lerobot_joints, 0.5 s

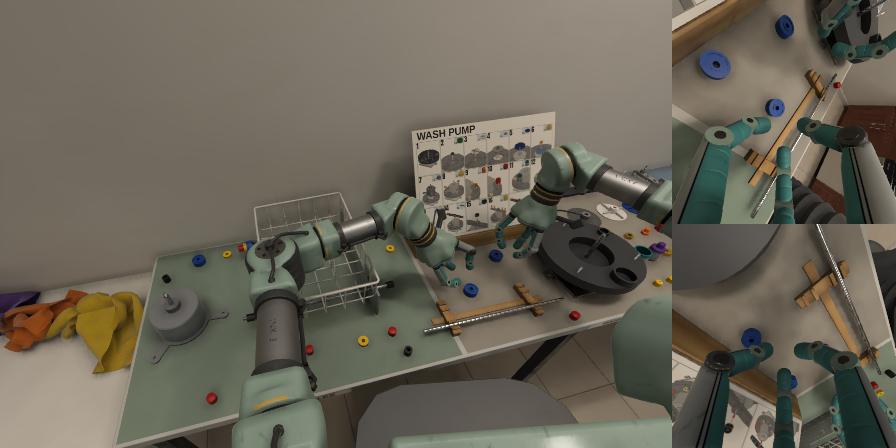R joints 94 44 -96 75 -111 106 56, 560 -297 959, -9 15 -98, -51 84 17, 29, tips 0 -23 147, 19 11 147, -19 11 147. L joints 80 13 -85 85 -97 65 -44, 502 -137 954, -8 -65 -75, 1 -75 66, 35, tips 0 26 147, 22 -13 147, -22 -13 146. Torso joints 366. Base. Camera 42 176 1571, 72 -3 -69, -6 -100 -2
{"right_j1.pos": 93.7, "right_j2.pos": 44.0, "right_j3.pos": -95.6, "right_j4.pos": 75.4, "right_j5.pos": -110.6, "right_j6.pos": 106.4, "right_j7.pos": 55.7, "right_grip.pos": 20, "right_thumb_x.pos": 0.0, "right_thumb_y.pos": -22.8, "right_thumb_z.pos": 147.1, "right_index_x.pos": 19.0, "right_index_y.pos": 11.0, "right_index_z.pos": 146.7, "right_middle_x.pos": -19.5, "right_middle_y.pos": 11.4, "right_middle_z.pos": 146.7, "left_j1.pos": 79.9, "left_j2.pos": 13.4, "left_j3.pos": -84.5, "left_j4.pos": 85.1, "left_j5.pos": -97.5, "left_j6.pos": 65.2, "left_j7.pos": -43.7, "left_grip.pos": 25, "left_thumb_x.pos": 0.0, "left_thumb_y.pos": 25.5, "left_thumb_z.pos": 146.9, "left_index_x.pos": 22.2, "left_index_y.pos": -12.8, "left_index_z.pos": 146.6, "left_middle_x.pos": -22.0, "left_middle_y.pos": -13.2, "left_middle_z.pos": 146.4, "t1.pos": 365.7, "forward.pos": 0.0, "left.pos": 0.0, "turn_left.pos": 0.0}

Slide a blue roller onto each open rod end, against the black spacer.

{"right_j1.pos": 93.7, "right_j2.pos": 44.1, "right_j3.pos": -95.5, "right_j4.pos": 75.7, "right_j5.pos": -110.6, "right_j6.pos": 106.5, "right_j7.pos": 55.8, "right_grip.pos": 21, "right_thumb_x.pos": 0.0, "right_thumb_y.pos": -22.9, "right_thumb_z.pos": 147.1, "right_index_x.pos": 19.0, "right_index_y.pos": 11.5, "right_index_z.pos": 146.8, "right_middle_x.pos": -20.0, "right_middle_y.pos": 11.7, "right_middle_z.pos": 146.9, "left_j1.pos": 70.2, "left_j2.pos": 4.8, "left_j3.pos": -80.3, "left_j4.pos": 66.7, "left_j5.pos": -86.3, "left_j6.pos": 65.7, "left_j7.pos": -77.4, "left_grip.pos": 25, "left_thumb_x.pos": 0.0, "left_thumb_y.pos": 25.6, "left_thumb_z.pos": 146.9, "left_index_x.pos": 22.1, "left_index_y.pos": -13.2, "left_index_z.pos": 146.4, "left_middle_x.pos": -21.9, "left_middle_y.pos": -13.2, "left_middle_z.pos": 146.4, "t1.pos": 365.7, "forward.pos": 0.0, "left.pos": 0.0, "turn_left.pos": 0.0}
